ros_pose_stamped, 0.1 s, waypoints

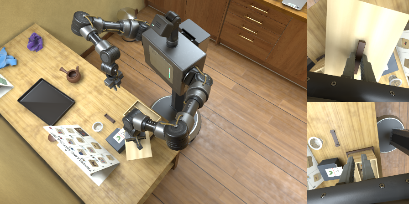R 399 -113 282, 0 -1 -100, -98 -20 0, 17. L 499 218 201, 1 0 -100, 86 -50 1, 13. Base. Camera 630 631 1453, -26 -39 -88, -78 62 -5
right_pose: {position: {x: 0.3990, y: -0.1127, z: 0.2822}, orientation: {x: 0.774, y: -0.633, z: 0.002, w: 0.003}}
right_gripper: {position: 0.0169}
left_pose: {position: {x: 0.4994, y: 0.2177, z: 0.2009}, orientation: {x: 0.867, y: 0.498, z: 0.005, w: 0.002}}
left_gripper: {position: 0.0133}
base: {forward: 0.0000, left: 0.0000, turn_left: 0.000}

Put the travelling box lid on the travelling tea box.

right_pose: {position: {x: 0.3990, y: -0.1128, z: 0.2819}, orientation: {x: 0.772, y: -0.636, z: 0.001, w: 0.000}}
left_pose: {position: {x: 0.4125, y: 0.1197, z: 0.2109}, orientation: {x: 0.707, y: 0.707, z: 0.000, w: 0.003}}
left_gripper: {position: 0.0091}
base: {forward: 0.0000, left: 0.0000, turn_left: 0.001}
